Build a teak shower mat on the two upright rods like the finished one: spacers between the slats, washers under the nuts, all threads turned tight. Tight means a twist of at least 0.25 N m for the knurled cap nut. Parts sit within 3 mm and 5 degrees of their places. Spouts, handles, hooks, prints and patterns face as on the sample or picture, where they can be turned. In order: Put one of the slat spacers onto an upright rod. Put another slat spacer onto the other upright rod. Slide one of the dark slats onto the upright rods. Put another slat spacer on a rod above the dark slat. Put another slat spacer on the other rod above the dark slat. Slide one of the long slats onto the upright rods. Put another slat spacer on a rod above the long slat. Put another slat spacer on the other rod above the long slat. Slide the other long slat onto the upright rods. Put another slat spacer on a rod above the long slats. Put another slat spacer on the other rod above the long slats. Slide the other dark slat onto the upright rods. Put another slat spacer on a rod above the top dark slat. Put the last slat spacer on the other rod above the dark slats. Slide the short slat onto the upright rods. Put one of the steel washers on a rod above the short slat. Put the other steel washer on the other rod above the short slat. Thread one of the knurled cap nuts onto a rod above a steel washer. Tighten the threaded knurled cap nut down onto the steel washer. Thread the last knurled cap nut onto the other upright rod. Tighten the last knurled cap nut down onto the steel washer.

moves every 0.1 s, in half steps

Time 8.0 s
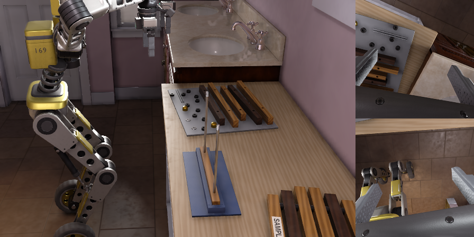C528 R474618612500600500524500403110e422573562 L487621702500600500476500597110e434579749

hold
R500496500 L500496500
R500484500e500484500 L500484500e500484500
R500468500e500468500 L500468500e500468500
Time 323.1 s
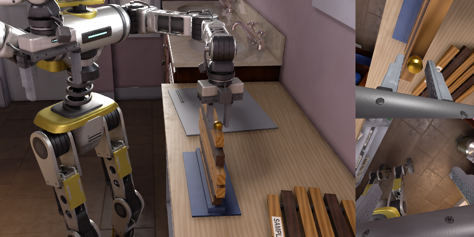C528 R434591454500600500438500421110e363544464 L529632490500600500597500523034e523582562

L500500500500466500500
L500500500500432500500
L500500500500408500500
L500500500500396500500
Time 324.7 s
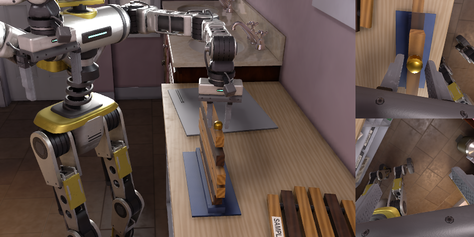C528 R434591454500600500438500421110e363544464 L529632490500600500400500497034e523582562

L500500500500388500500
L500500500500390500500
L500500500500388500500
L500498500500390500500
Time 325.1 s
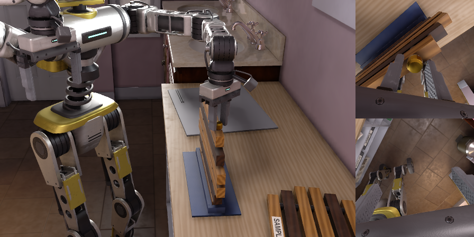C528 R434591454500600500438500421110e363544464 L529632490500600500435500424034e523582562

L500498500500402500500
L500500500500420500500
L500500500500452500500
hold
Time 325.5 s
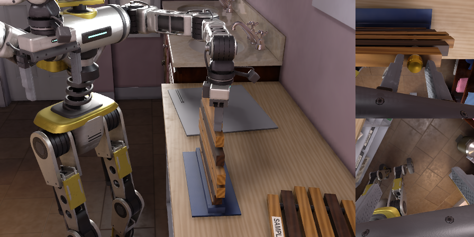C528 R434591454500600500438500421110e363544464 L529632490500600499487499401034e523582562

hold
hold
L500500500502500501466
hold
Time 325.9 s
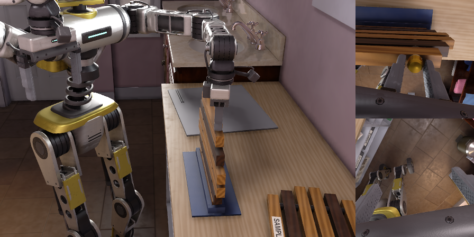C528 R434591454500600500438500421110e363544464 L529632490500600500488500401022e523582562

hold
hold
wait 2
L500502500500536500500
L500502500500572500500
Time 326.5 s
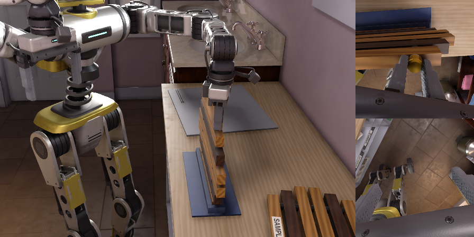C528 R434591454500600500438500421110e363544464 L529632490500600500470500404022e523582562

L500502500500594500500
L500502500500604500500
L500502500500600500500
L500502500500584500500
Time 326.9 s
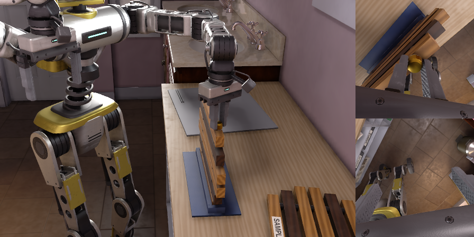C528 R434591454500600500438500421110e363544464 L529632490500600500415500448022e523582562

L500502500500550500500
hold
hold
L500502500500500500500
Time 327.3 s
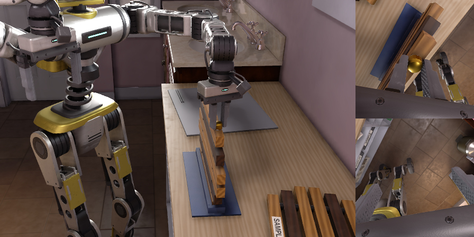C528 R434591454500600500438500421110e363544464 L529632490500600500408500461022e523582562

L500502500500506500500
L500502500500534500500
L500502500500568500500
L500502500500592500500
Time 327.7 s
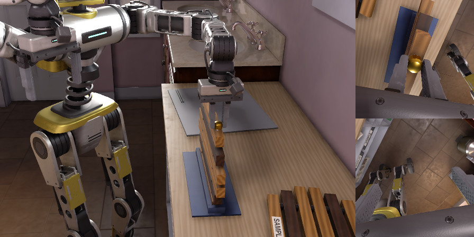C528 R434591454500600500438500421110e363544464 L529632490500600500400500495022e523582562

L500502500500604500500
L500502500500600500500
L500502500500584500500
L500502500500550500500
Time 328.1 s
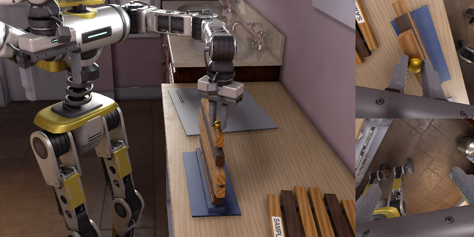C528 R434591454500600500438500421110e363544464 L529632490500600500418500557022e523582562

hold
L500502500500504500500
hold
hold
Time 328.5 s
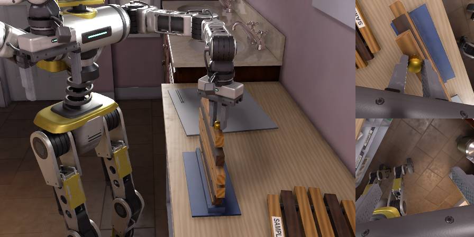C528 R434591454500600500438500421110e363544464 L529632490500600500420500560022e523582562

L500502500500548500500
L500502500502586501500
L500502500500564500500
L500502500500526500500
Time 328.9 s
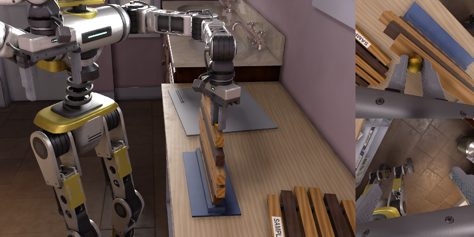C528 R434591454500600500438500421110e363544464 L529632490500600500449500586022e523582562

hold
hold
L500502500500502500512
hold
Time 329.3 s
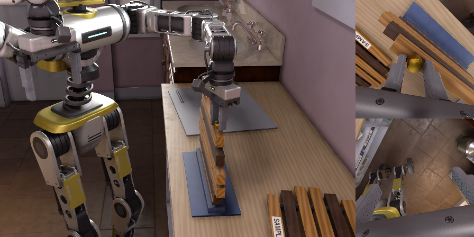C528 R434591454500600500438500421110e363544464 L529632490500600500451500587034e523582562

hold
hold
L500498500
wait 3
L500484500
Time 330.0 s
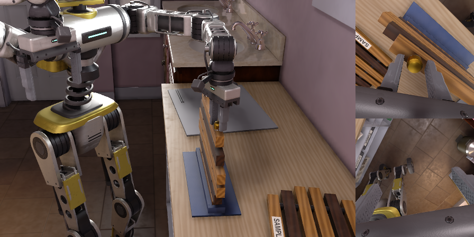C528 R434591454500600500438500421110e363544464 L529632490500600500451500587034e523582562

L499464502
L496442505
L492430514
L481432533
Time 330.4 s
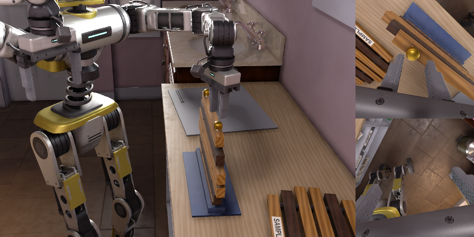C528 R434591454500600500438500421110e363544464 L528621492500600500451500587034e523577563

L469446552
L470460555502500501500
L474470548
L480482535e512482531
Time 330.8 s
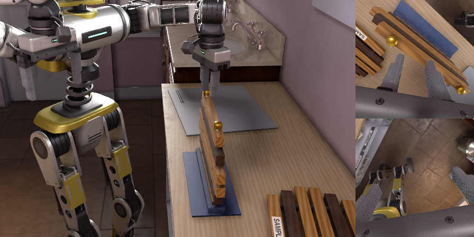C528 R434591454500600500438500421110e363544464 L522611502500600500451500587034e528572573

L486488522e506480522
L493494512e503490510
Le500494503
hold
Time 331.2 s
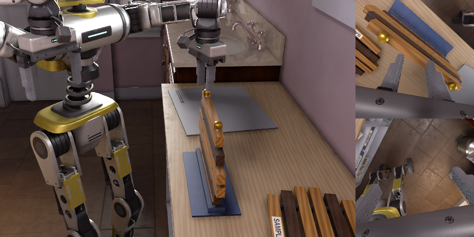C528 R434591454500600500438500421110e363544464 L520610506500600500451500587034e528570576

hold
hold
hold
hold
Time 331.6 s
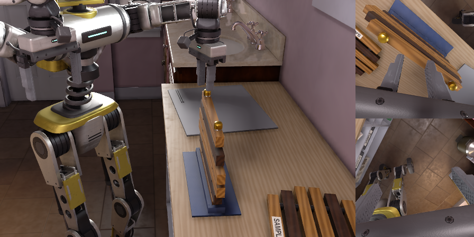C528 R434591454500600500438500421110e363544464 L521610506500600500451500587034e528569576

hold
hold
hold
hold
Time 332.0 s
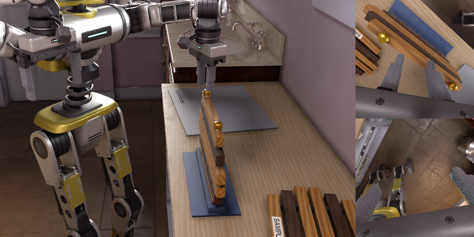C528 R434591454500600500438500421110e363544464 L521610506500600500451500587034e528569576

done
